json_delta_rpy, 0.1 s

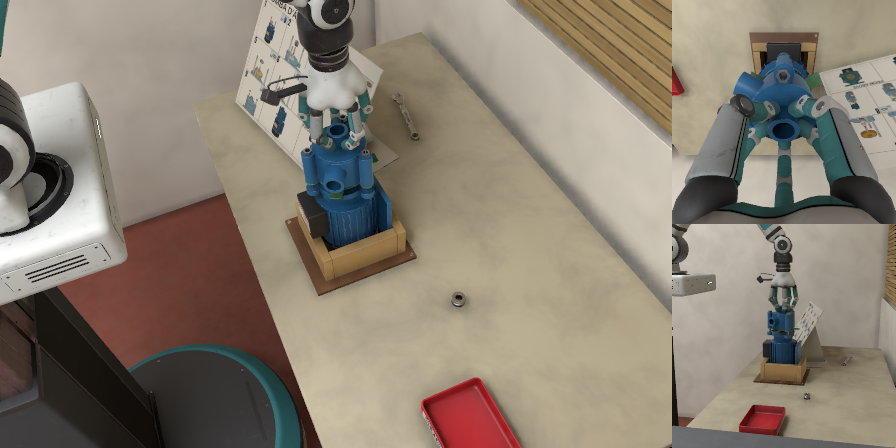R 521 55 293, 0 0 -100, 81 59 0, 29, tips 0 -22 146, 21 -6 146, 13 18 146, -13 19 146, -21 -7 146. Base. Camera 305 -639 973, 17 60 -78, 93 -36 -8

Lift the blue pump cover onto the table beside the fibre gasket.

{"arm": {"grip": 0.09}}
